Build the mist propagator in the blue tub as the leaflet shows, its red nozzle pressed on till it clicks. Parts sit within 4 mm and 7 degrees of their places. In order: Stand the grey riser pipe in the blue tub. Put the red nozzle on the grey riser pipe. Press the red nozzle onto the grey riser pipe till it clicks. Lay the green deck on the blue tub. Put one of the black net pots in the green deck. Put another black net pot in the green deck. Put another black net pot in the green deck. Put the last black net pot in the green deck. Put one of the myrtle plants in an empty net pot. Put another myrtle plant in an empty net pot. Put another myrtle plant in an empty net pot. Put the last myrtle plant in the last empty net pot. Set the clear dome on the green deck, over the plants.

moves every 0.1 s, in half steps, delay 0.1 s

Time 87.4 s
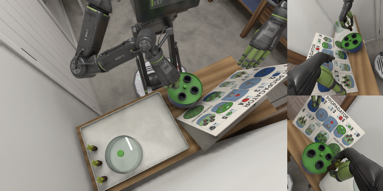C567 R520662333500600499571500430018t516528625i524561626m506561625r490541561l479540555e429643346 L596649352500600500563500578096t515512623i521394624m504394625r487393622l472396602e648611435

R588504544501474497500e582514477
R576510540499476498500
R551516530499484498500
R524516516499492498500
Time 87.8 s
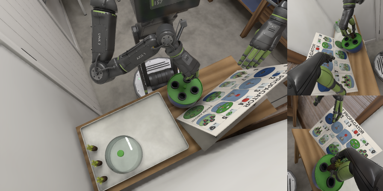C567 R538664342500600500583500444018t515529624i524561626m506562625r490541561l479540555e448647341 L596649352500600500563500578096t515512623i521394624m504394625r487393622l472396602e648611435

R507510507
hold
hold
hold
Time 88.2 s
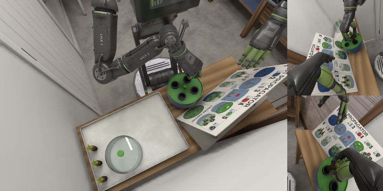C567 R541666343500600499584499446018t515529624i524561626m506562625r490541561l479540555e451649342 L596649352500600500563501578096t515512623i521394624m504394625r487393622l472396602e648611435

hold
hold
R496498500
R493498500
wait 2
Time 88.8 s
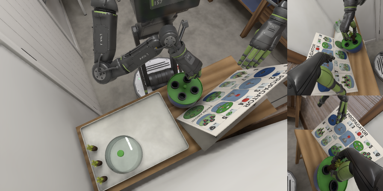C567 R540666342500600499584499446018t515529624i524561626m506562625r490541561l479540555e450649342 L596649352500600500563501578096t515512623i521394624m504394625r487393622l472396602e648611435

hold
R498504501504500500500t501506499m500497499
R497512499506500499500
R497522499505500497500
R497530502
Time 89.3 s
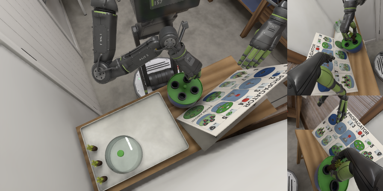C567 R540667342501600502584501446018t515529625i524561626m506562625r490541561l479540555e449649343 L596649352500600500563501578096t515512623i521394624m504394625r487393622l472396602e648611435

R497532502502500499500
R498532501
R498526501
R498520501t501505499i499497499m500498499
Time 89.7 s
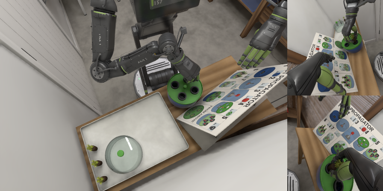C567 R540674342501600504584501446018t515529625i524561626m506562625r490541561l479540555e446652346 L596649352500600500563501578096t515512623i521394624m504394625r487393622l472396602e648611435

R497510502t500502500i500499500m500499500
Rt500499500i500501500m500502500
Rt500497500i500504500m500504501
Rt500495500i500506500m500506501
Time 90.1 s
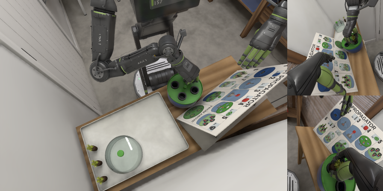C567 R540677342502600503584500446019t515527625i524561626m506561625r490541561l479540555e446652347 L596649352500600500563501578096t515512623i521394624m504394625r487393622l472396602e648611435

Rt500494500i500510500m500510501r500500502l500500502
Rt500498500i500509500m500511501r500499503l500499503
Ri500504500m500510501r500499504
Ri499500500m500508501r500500502l500499502
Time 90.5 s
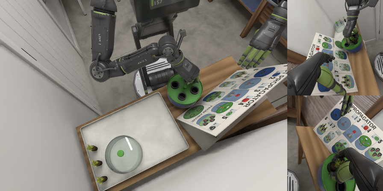C567 R540677342502600503584500446033t515522625i524571625m506568624r490540563l478540557e446653347 L596649352500600500563500578096t515512623i521394624m504394625r487393622l472396602e648612435

Ri500498500m500501500r500500502
Rm500497500
Rm500496500l501500501
hold
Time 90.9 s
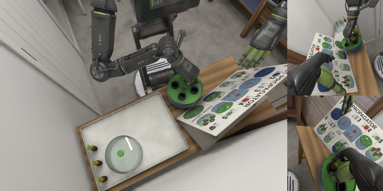C567 R540677342502600504584501446034t515523625i524570625m506573625r490540565l478539559e445653347 L596649352500600500563501578096t515512623i521394624m504394625r487393622l472396602e648611435

hold
hold
R498486501
R498470501
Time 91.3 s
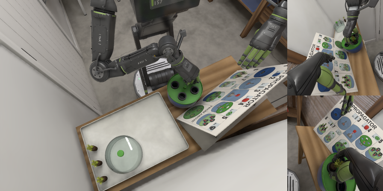C567 R540677343502600504584501446033t515523625i524570625m506571625r490540566l479539560e445653347 L596649352500600500563501578096t515512623i521394624m504394625r487393622l472396602e648611435

R498446501
R497428499t500497500i500504500m500503500
R494424499
R486434492500504500500
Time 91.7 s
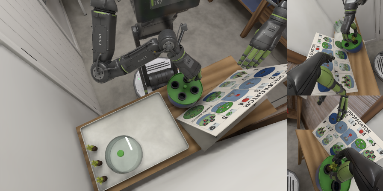C567 R540667342502600503584500446034t515522625i524571625m506571625r490540566l479539560e449649343 L596649352500600500563501578096t515512623i521394624m504394625r487393622l472396602e648611435

R460452478498512501500
R434468461499518503500
R417484450501524502500
R411494444500526500500e414476518
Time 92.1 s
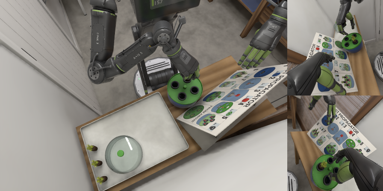C567 R532656337501600503580501440039t515520625i524574625m506574625r490540566l479539560e445644340 L596649352500600500563501578096t515512623i521394624m504394625r487393622l472396602e648611435

R409500444500526500500
R409504444498528501500
R411506444498528501500
R410508442499526503500
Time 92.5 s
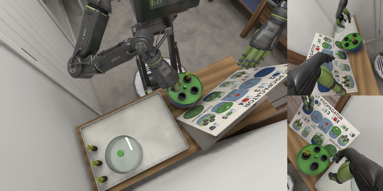C567 R513656325502600503566501425039t515520625i524574625m506574625r490540566l479539560e426639345 L596649352500600500563501578096t515512623i521394624m504394625r487393622l472396602e648611435

R409510444499526503500
R409510444498528501500
R411512444500526500500
R411512444500526500500
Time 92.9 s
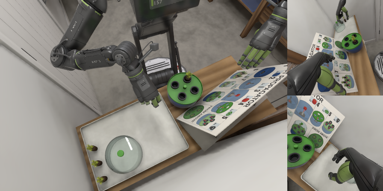C567 R494658312501600502549501413039t515520625i524574625m506574625r490540566l479539560e411633354 L596649352500600500563501578096t515512623i521394624m504394625r487393622l472396602e648611435

R411512444498528501500
R411514444498528501500
R411514444499526503500
R410514442499526503500
